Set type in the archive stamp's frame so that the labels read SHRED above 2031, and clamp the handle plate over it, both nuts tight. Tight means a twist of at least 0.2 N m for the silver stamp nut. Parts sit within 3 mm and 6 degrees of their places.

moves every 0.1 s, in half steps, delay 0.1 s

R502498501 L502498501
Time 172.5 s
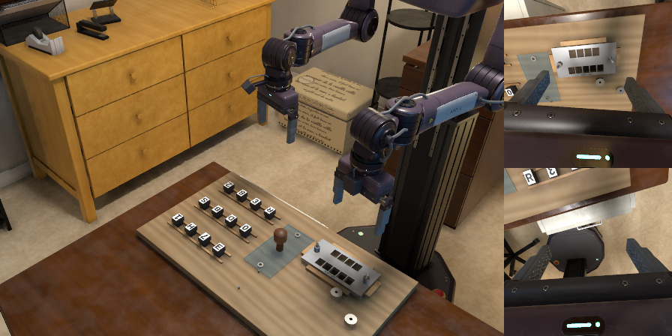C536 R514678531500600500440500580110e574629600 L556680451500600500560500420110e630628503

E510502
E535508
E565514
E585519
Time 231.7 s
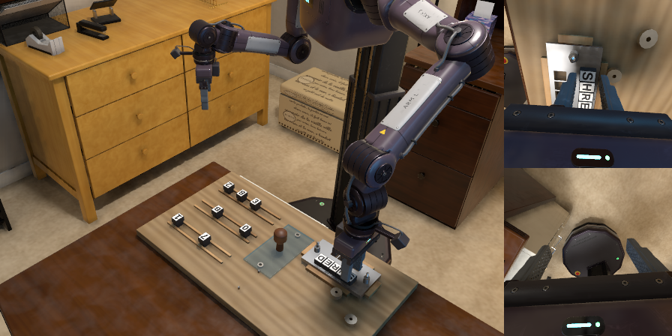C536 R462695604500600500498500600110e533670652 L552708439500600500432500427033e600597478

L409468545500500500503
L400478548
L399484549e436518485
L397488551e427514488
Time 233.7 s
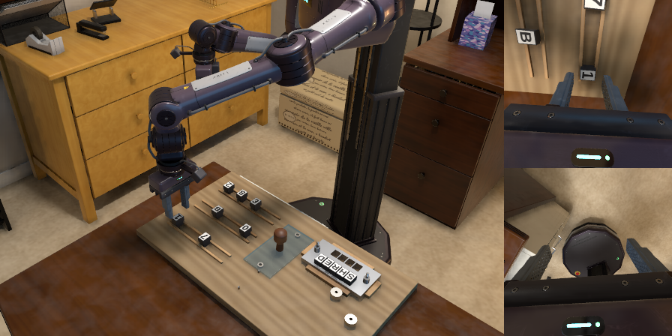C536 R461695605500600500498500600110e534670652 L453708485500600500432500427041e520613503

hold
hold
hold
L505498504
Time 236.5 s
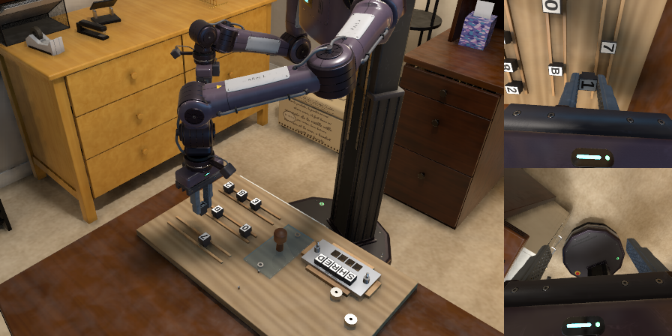C536 R462695604500600500498500600110e534670652 L472701480500600500432499427025e543611483

L613476472e607478467
L613478472e607478477
L615484473e602476486
L616492471
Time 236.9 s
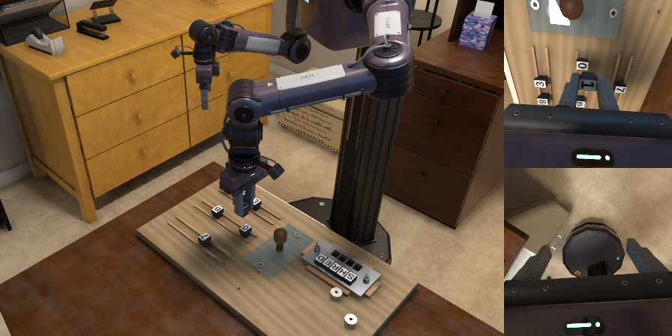C536 R462695604500600500498500600110e534670652 L498696473499600500432499427025e568605475

L614496470
L614498470
L616504471
L613510472
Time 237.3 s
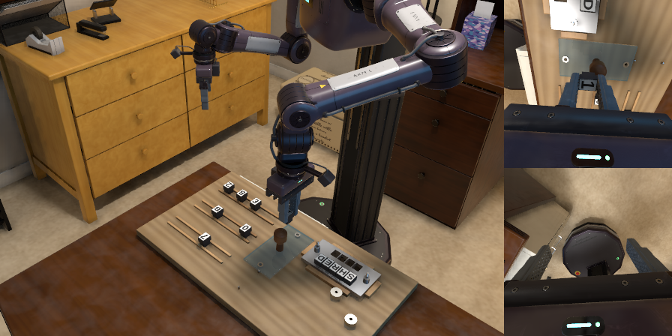C536 R462695604500600500498500600110e533670652 L523695465500600500432500427025e591599476

L603524475
L588536478
L558544486
L528544493
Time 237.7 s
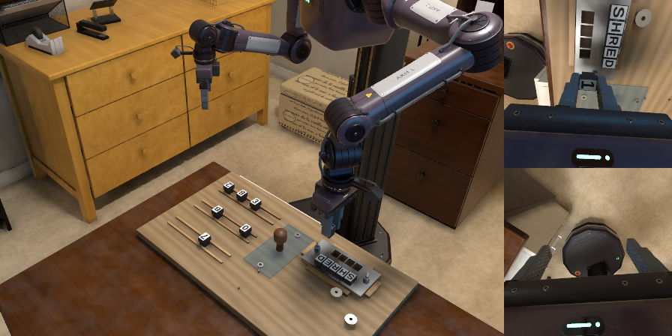C536 R462695604500600500498500600110e533670652 L546700460500600500432500427025e606593480

L508528499
hold
hold
hold
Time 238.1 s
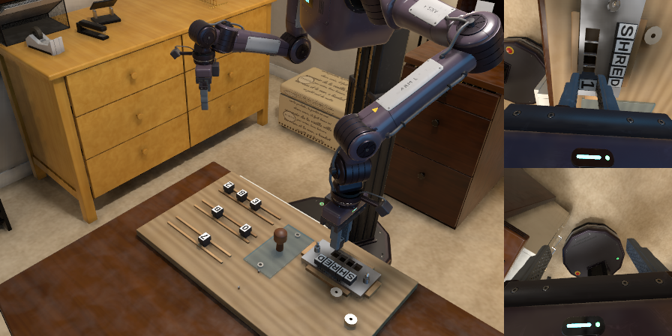C536 R461695604500600500498500600110e533670652 L550707458500600500432500427025e606593480

hold
hold
L497498500
hold
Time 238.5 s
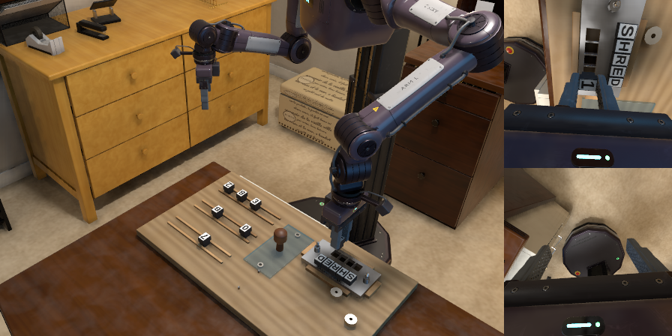C536 R462695604500600500498500600110e533670652 L550707458500600500432500427025e606593480

hold
L500498503
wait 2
L500500503
L502502501
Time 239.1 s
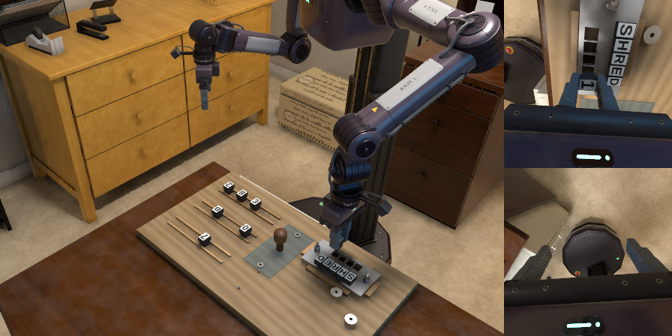C536 R462695604500600500498500600110e533670652 L549707458500600500432500427025e605593480

L502506501
L500508503
L500508503
L502508501
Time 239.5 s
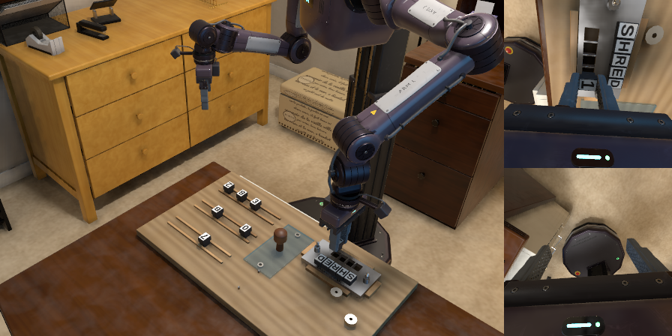C536 R462695604500600500498500600110e533670652 L549709458500600500432500427025e605594480

L502508501
L503510502
L502510504
L500508503
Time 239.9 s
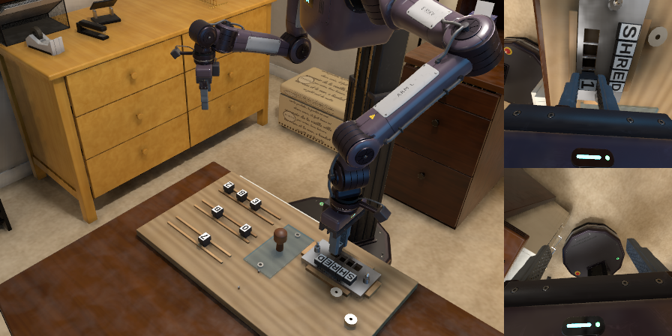C536 R462695604500600500498500600110e533670652 L549711458500600500432500427025e603595479

L500508503
L500508503
L502508501
L502508501
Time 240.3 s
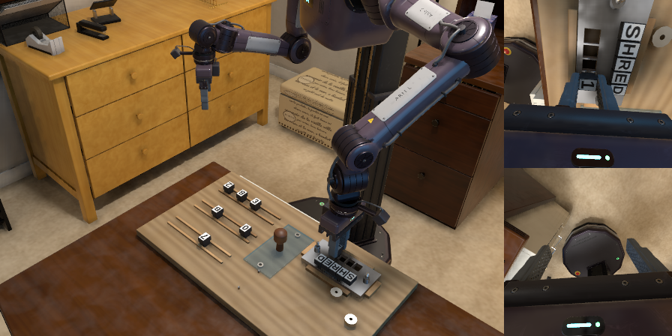C536 R462695604500600500498500600110e533670652 L549714458500600500432500427025e602595479

L500508503
L500506503
hold
hold
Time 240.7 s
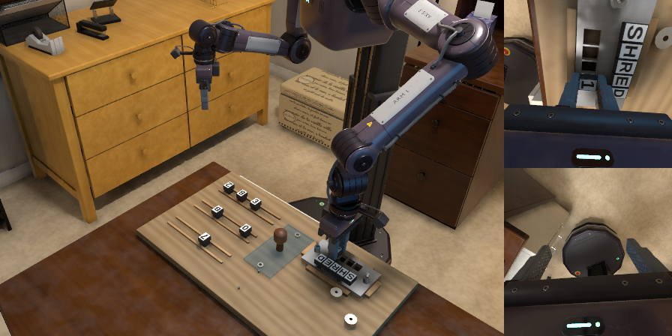C536 R462695604500600500498500600110e533670652 L549715458500600500432500427025e601596478

hold
L502498501500500500510
L502498501500500500508
hold
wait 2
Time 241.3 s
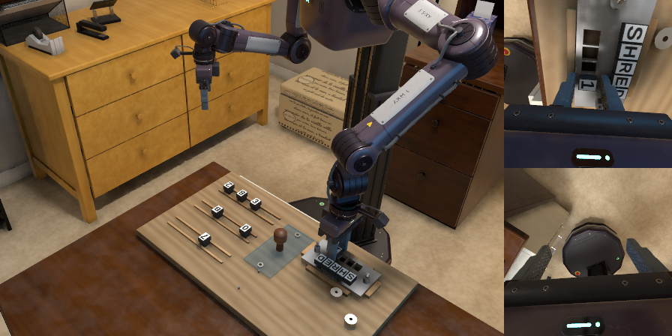C536 R462695604500600500498500600110e533670652 L549715458500600500432500427035e601596478

L500478503
L499454504500504500500
L484444518500530500500
L467446535500564500500
